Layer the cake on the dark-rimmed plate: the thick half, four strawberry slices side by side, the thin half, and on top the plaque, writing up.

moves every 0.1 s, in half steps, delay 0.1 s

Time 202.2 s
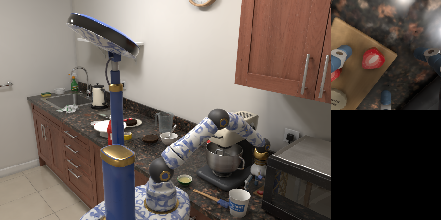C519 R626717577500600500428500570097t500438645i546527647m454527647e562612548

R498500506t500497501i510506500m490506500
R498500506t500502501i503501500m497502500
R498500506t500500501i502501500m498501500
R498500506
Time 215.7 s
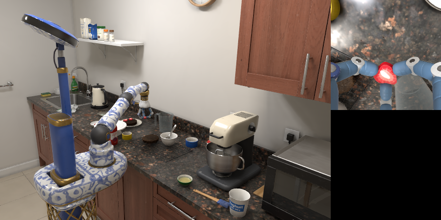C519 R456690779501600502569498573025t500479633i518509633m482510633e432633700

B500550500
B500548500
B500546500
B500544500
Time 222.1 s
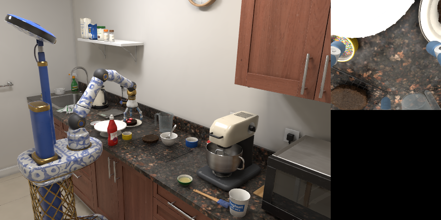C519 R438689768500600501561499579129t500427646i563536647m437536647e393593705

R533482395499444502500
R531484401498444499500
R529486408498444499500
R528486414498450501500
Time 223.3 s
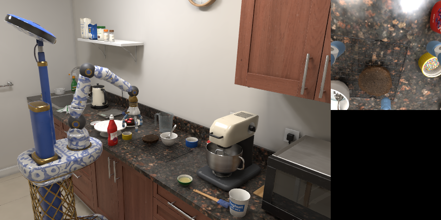C519 R447684704500600501454499589129t500427646i563536647m437536647e379582678

R491516421498458501500
R494514445499470502500
R494510467500482500500
R498504485498492499500
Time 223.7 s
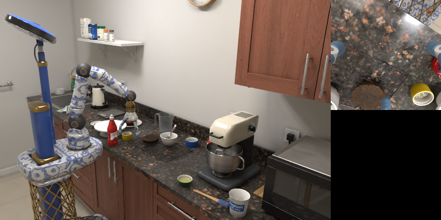C519 R445688688500600501431499573129t500427646i563536647m437536647e377582676

hold
hold
hold
hold
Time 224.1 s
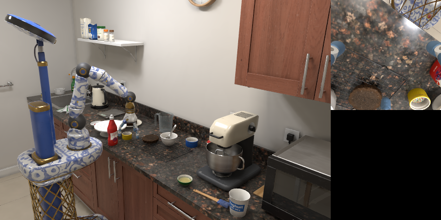C519 R445688687500600500430500571129t500427646i563536647m437536647e377582676

B500498500
B500495500
R500500500 B500492500
B500488500
B499484500
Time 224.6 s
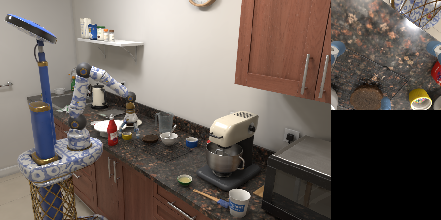C519 R446688685500600500430500571129t500427646i563536647m437536647e379582673

B499481500
B500478500
B500474500
B499471500
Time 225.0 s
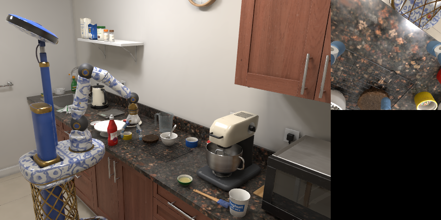C519 R452688679500600500430500571129t500427646i563536647m437536647e386582666

B499468499
B499466499
B499463500
B499460500
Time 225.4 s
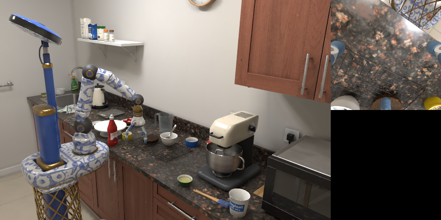C519 R462688668500600500430500571129t500427646i563536647m437536647e395582655

B499457500
B499455500
B499453500
B499450499
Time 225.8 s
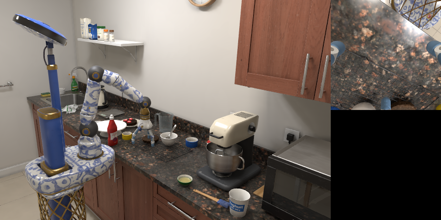C519 R475688654500600500430500571129t500427646i563536647m437536647e409582641

B499448499
B499447500
B499447500
B499445499
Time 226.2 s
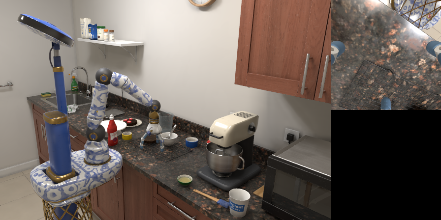C519 R490688637500600500430500571129t500427646i563536647m437536647e424582624

B499444499
B498443500
B498442500
B499442500
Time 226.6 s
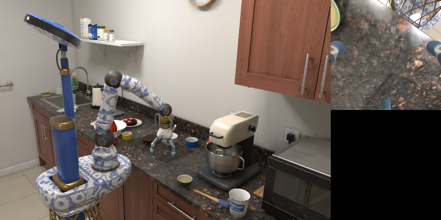C519 R507688619500600500430500572129t500427646i563536647m437536647e441582605

B499442499
B499442499
B499442500
B499443500
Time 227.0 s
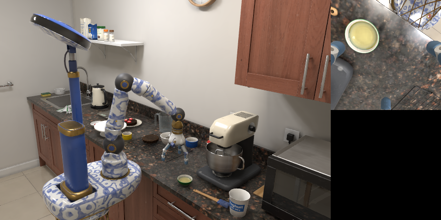C519 R524688599500600500430500572129t500427646i563536647m437536647e458582586

B498444500
B498445499
B499446499
B499447500
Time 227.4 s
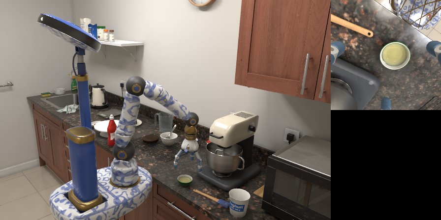C519 R540688581500600500430500572129t500427646i563536647m437536647e474582568

B499449500
B499450500
B499452499
B499455500
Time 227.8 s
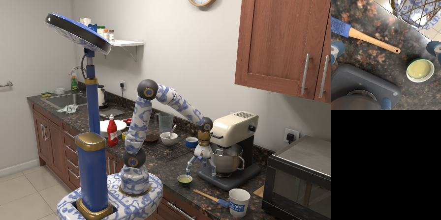C519 R555688564500600500430500572129t500427646i563536647m437536647e489582552

B499458500
B499460500
B499462499
B499464499
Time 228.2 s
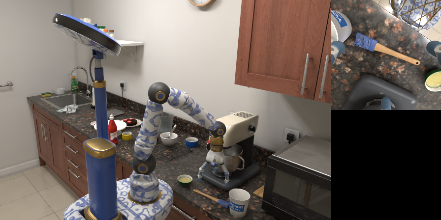C519 R567688551500600500430500572129t500427646i563536647m437536647e501582538

B499468500
B500471500
B500474500
B499477500
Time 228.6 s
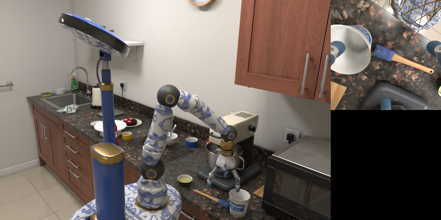C519 R576688540500600500431500572129t500427646i563536647m437536647e509582529

B499481500
B500484500
B500488500
B500491500
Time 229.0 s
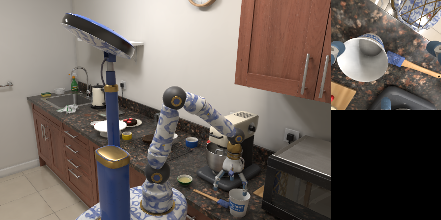C519 R582688534500600500431500572129t500427646i563536647m437536647e514582523

B500495500
hold
hold
hold
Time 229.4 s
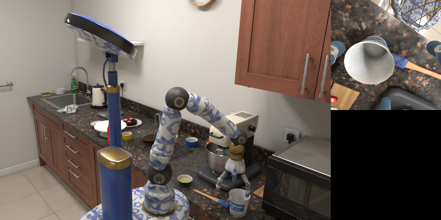C519 R583688533500600500431500572129t500427646i563536647m437536647e515582522

hold
R502500501
R508500508
R518500519
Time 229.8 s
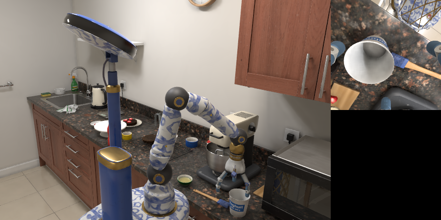C519 R584688534500600500431500572129t500427646i563536647m437536647e516582522

R534502536500498500500
R548502552
R563504565500496500500
R571506573
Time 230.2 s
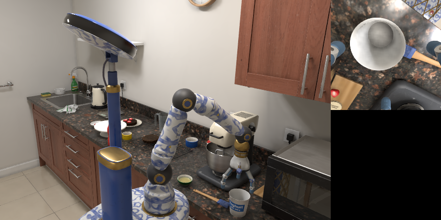C519 R594689544499600499429500571129t500427646i563536647m437536647e526585525

R572510578502496499500
R573518576t500498501i502501500m498501500
R568526568501498498500t500492501i507504500m493504500
R564534561t500492500i507505500m492505500
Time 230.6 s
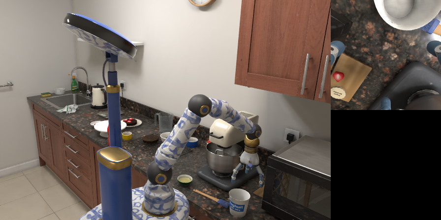C519 R609692561499600500428500569136t500424647i566538647m434538647e543594531

R559540556
R558546553i502501500
R558548553t500499500
R557548551
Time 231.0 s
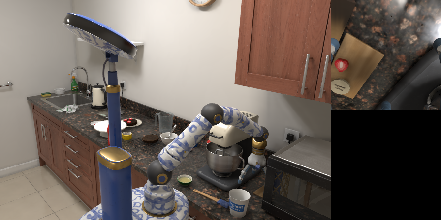C519 R621702573499600499428500569142t500418647i571541647m429541647e556606538

R553546548
R549542542
R537532531
R522520518
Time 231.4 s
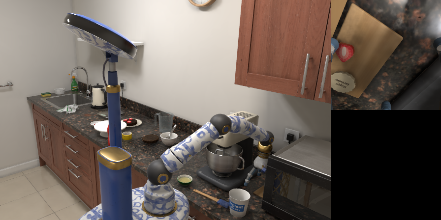C519 R631711582499600499428500569142t500418647i571541647m429541647e565619545

R510508509
hold
hold
hold
R508502502
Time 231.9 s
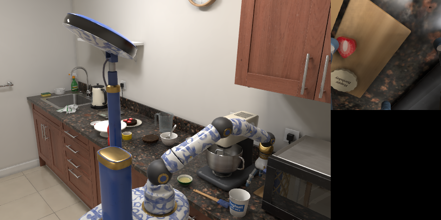C519 R633712583500600500428500569142t500418647i571541647m429541647e566621546

R515506506
R520510510
R524512511
R519514507
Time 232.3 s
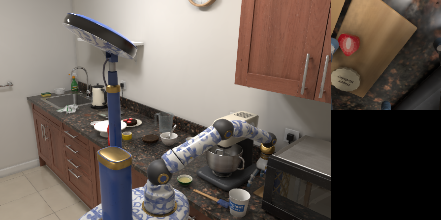C519 R636713585500600500428500569142t500418647i571541647m429541647e569627548

R509516505
R504514501
R500512500
R494508498
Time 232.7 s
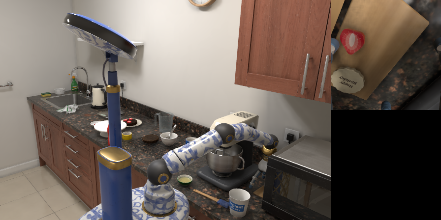C519 R638717586500600500428500569142t500419647i571541647m429541647e570630549

R490502497
R488498497
R486500496
R488500497
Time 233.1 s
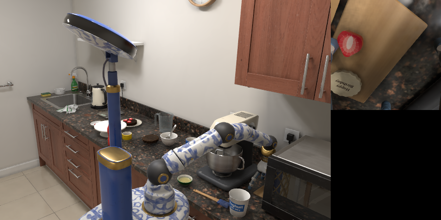C519 R636717585500600500428500569142t500418647i571541647m429541647e569627548

R490498497t500502500i497499500m503498500
R490500497t500505502i493496503m507496503
R494500498t500513504i483490505m517490505
R496500499t500524505i469482505m531482505
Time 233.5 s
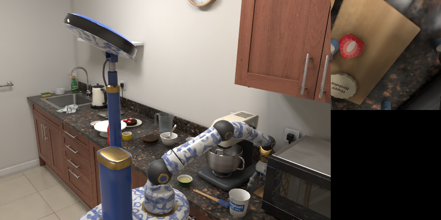C519 R634717584500600500428500569140t500421648i567539648m433539648e568625547

R496500499t500527504i467481503m533481503
R496502501t500529502i467481498m533481498
R495506503t500524499i479488495m521488495
R495508503t500521496i484490491m516490491
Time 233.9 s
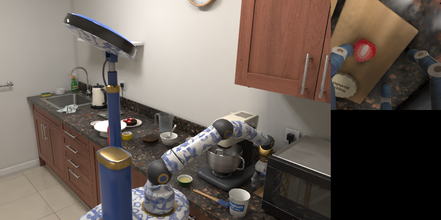C519 R634716584502600499428502569066t500444652i529517651m471517651e567623547

R495508503t500491494i526515496m474515496
R495506503t500477494i535520499m465520499
R496502501t500486496i516509500m484509500
R498500501t500503499i504503499m496503499
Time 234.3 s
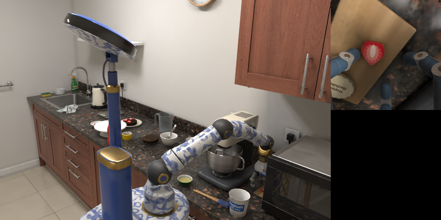C519 R633717585501600499428501569098t500438646i547527648m453527648e567624547

Rt500503501i504503499m496503499
R497500503t500497502i510506500m490506500
Rt500501501i503502499m497501499
R498498501t500499500i502501499m498501499
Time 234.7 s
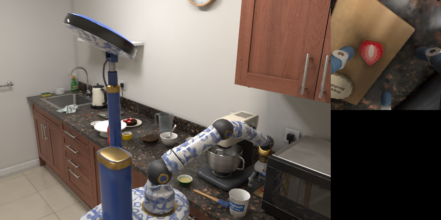C519 R632717585500600500428500569105t500439646i552530647m448530647e567624547

R498498501
Ri502501500m498501500
hold
R502494499
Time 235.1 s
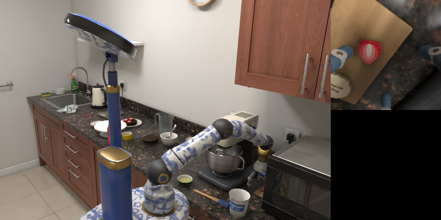C519 R632717585500600500428500569105t500439646i552530646m448530646e567623548

R505486495t500502500i499499500m501500500
R506484491500506500500t500507501i494496501m506496501
R508486488500512500500t500504500i498499500m502499500
R511486484500520500500t500504500i495497500m505497500
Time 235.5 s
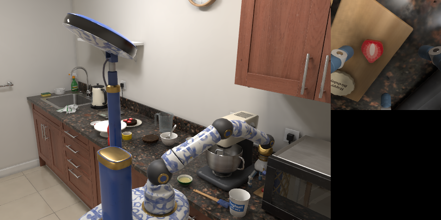C519 R633715584500600500430500571099t500443647i550529647m450529647e567623547

R509486482500530500500t500512500i483490499m517491499
R507486481500538500500t500501500i496498500m504498500
R505486483500544500500t500501500i498499500m502499500
R505486483500550500500t500500499
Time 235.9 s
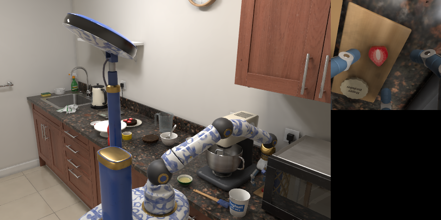C519 R635712580500600500449500586081t500449647i541523647m459524647e566621546

R502488484500552500500t500502500i499499500m501499500
R500486485500552500500t500505500i498499500
R499486487498552499500t500504500i494497499m506496499
R497490489498550499500t500515498i481489496m519489496
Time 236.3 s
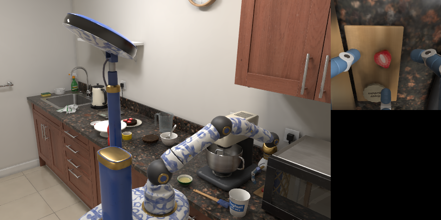C519 R635709577500600500486500599080t500451646i541524647m459524647e564619546

R496494491500548500500t500504500i497498499m503498499
R495496495500546500500t500506495i497498493m503498493
R493500494499542502500t500505491i497498488m503499488
R495500496499524502500t500510488i493496489m507496489
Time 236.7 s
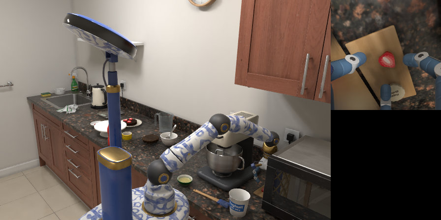C519 R634708575500600500522500598060t500460643i532519642m468518642e563617547

R499500498500508500500t500511492i498499499m502499499
Rt500508498i492495498m508495498
Rt500494504i500500498m500500498
Rt500495500i500500496m501500496
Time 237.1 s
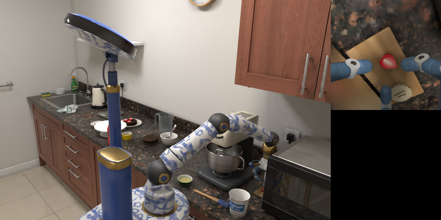C519 R634708575500600500529500596040t500472635i525514635m475514635e563617547

Rt500500497i501501499m499501499
R502502501t500505496i498499500m502499500
R504510501500502500500t500505498
R505520504
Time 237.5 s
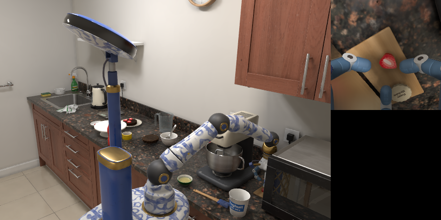C519 R634708575500600500529500596041t500470633i525514633m476514633e563618547

R507528506500504500500t500503499i498499499m502498499
R507532506500506500500i499500500m500499500
R507534506500506500500t500501500
R507530504
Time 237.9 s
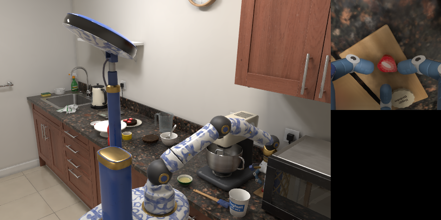C519 R636715576500600500533500595037t500474632i523513633m477513633e566622549

R503526503500502500500
R500524500
R500520500
R500516500
